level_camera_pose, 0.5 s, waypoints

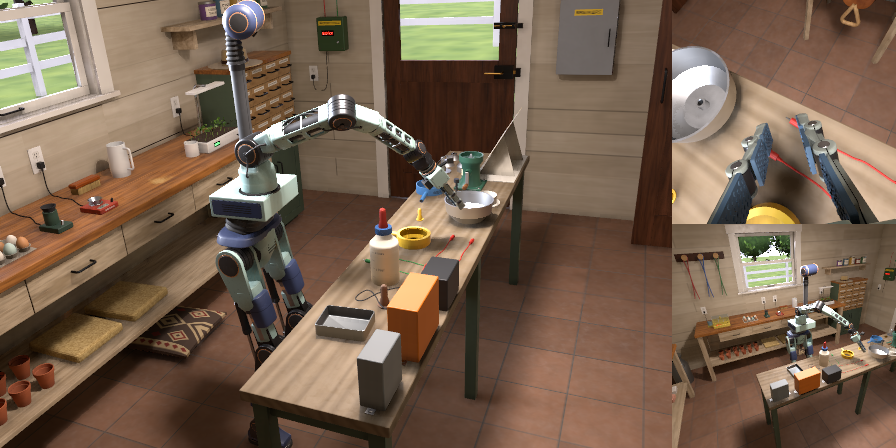R 393 902 2192, 57 80 16, 30 -2 -95, 32. Base. Camera 1078, -3 40 92, 100 7 0
R598725798557580516530498405032 B500500500

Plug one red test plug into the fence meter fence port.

R596745804537583542578496438032
